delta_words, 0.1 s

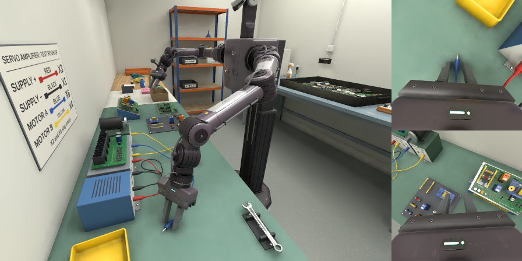R -297 279 1293, -41 74 -53, -79 0 61, 32. L -74 490 397, -24 92 -32, -81 0 59, 31. Base. Camera 505, 0 43 91, 100 0 0

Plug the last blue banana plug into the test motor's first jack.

R right 0 tipaway 0 L down 1 tipaway 0 close 31 B500500500
